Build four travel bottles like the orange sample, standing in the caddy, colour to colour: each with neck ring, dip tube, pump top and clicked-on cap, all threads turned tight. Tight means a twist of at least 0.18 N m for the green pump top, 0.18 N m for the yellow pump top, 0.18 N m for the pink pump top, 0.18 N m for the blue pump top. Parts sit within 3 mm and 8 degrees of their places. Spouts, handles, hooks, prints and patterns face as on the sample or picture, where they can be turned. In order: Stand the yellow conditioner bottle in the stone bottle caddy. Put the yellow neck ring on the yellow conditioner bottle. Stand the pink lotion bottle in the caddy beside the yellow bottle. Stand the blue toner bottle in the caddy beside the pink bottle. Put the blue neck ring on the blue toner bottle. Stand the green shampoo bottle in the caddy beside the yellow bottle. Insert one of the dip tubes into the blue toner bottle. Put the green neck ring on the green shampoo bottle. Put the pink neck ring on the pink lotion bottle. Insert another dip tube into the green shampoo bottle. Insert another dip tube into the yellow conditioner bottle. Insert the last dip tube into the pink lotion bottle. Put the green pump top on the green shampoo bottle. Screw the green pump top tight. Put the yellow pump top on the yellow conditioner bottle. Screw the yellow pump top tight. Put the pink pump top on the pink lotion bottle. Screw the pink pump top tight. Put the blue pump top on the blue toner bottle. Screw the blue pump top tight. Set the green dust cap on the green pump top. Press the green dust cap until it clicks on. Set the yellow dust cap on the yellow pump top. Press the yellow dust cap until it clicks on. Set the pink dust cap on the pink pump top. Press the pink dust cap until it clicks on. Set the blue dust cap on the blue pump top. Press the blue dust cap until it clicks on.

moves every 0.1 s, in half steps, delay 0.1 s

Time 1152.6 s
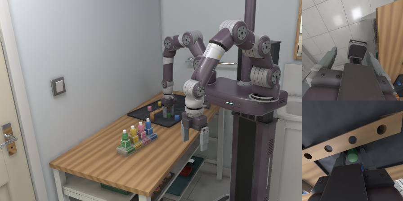C518 R523683695500600500577500564049e532557684 L537635501500600500442500582094e579529528

hold
hold
hold
hold
R502500499501500502493
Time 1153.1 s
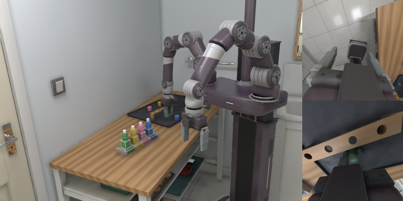C518 R523683695500600500577500564030e532557684 L537635501500600500442500582094e579529528

R502500499501500502504
hold
hold
hold
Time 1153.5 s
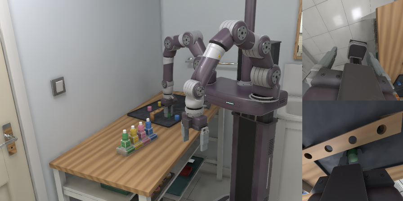C518 R523683695500600500577500564030e532557684 L537635501500600500442500582094e579529528

hold
R504484499
R501466496
R496444487500496500500
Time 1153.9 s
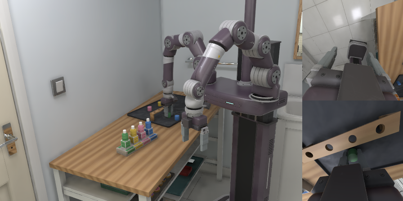C518 R523681695499600500577500564030e533556683 L537635501500600500442500582094e579529528

R488430470500490500500
R471422444500482500500
R457422419497474499500
R447430404497468499500
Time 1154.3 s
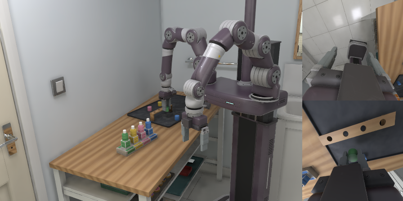C518 R518666687500600501570500571030e533543675 L537635501500600500442500582094e579529528

R444440394498464501500
R440450389498464501500
R440458387498462501500
R440464387496462501500
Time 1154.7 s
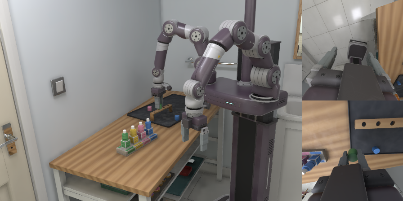C518 R506655665500600501550499587030e529532657 L537635501500600500442500582094e579529528

R439468385496462501500
R439472383497462499500
R439474383498460501500
R437478384496460501500
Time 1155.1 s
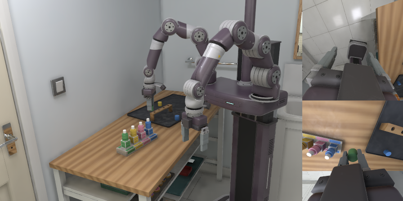C518 R492648641500600502524498597030e526529640 L537635501500600500442500582094e579529528

R437480384496462501500
R438484381498462501500
R438488381498460501500
R436492382498460501500
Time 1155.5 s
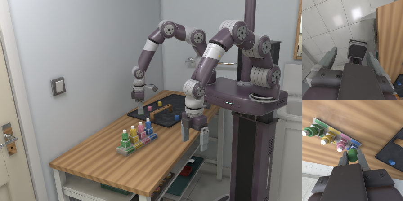C518 R479645617500600501496499600030e521531627 L537635501500600500442500582094e579529528

R437494386498462501500
R442500395499464503500
R451506409497468503500
R461510426497476503500
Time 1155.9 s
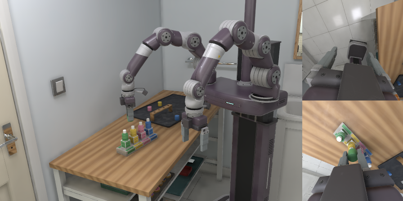C518 R466645594500600501470499595030e515539614 L537635501500600500442500582094e579529528

R471512444498482501500
R482514466498488501500
R492514484
R498508494499498503500
